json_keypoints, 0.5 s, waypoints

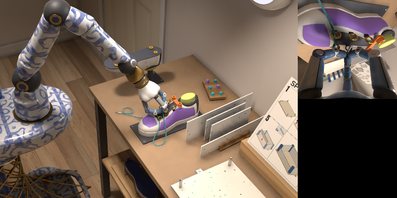R 529 -268 103, 46 -37 -81, 80 -23 56, 1, tips 0 -11 132, 8 5 132, -4 3 132. Base. Camera -128 -1460 1313, 34 69 -65, 90 -43 2
{"arm": {"points": [473.1, -223.6, 199.7, 520.3, -265.4, 97.1, 536.8, -270.2, 108.8], "thumb": [0.0, -10.9, 132.0], "index": [8.0, 5.2, 132.4], "middle": [-3.8, 2.8, 132.1]}, "base": [0.0, 0.0, 0.000]}

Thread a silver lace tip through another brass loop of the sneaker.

{"arm": {"points": [473.5, -223.1, 195.1, 521.3, -265.9, 93.2, 537.2, -270.3, 104.5], "thumb": [0.0, -2.5, 127.0], "index": [-2.8, -1.8, 123.3], "middle": [6.6, -3.7, 123.1]}, "base": [0.0, 0.1, 0.000]}
